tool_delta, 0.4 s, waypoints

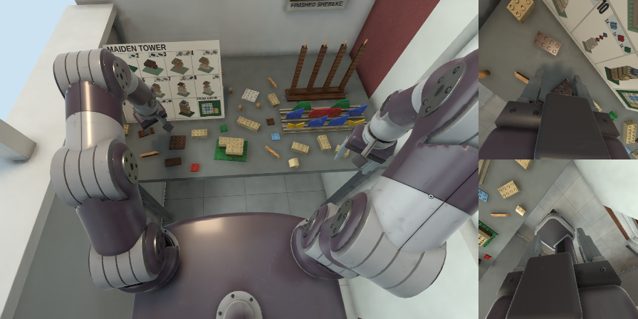R 321 565 294, 0 100 1, 85 0 -53, 71. L -321 699 518, -18 96 22, 76 -1 65, 59. Base. Camera 785, 0 88 47, 100 0 0

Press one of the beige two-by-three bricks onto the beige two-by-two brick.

R501500500500500501500 L579437534525503422500 B500500500
